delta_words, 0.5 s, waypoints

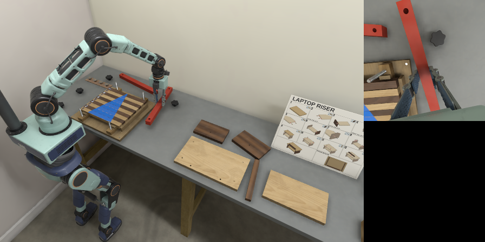R -121 917 1148, 0 100 -1, 95 0 -32, 31. Base. Camera 991, 1 68 73, 100 -2 0

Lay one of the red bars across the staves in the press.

R left 170 up 85 near 63 cw 9 close 10 B500500500
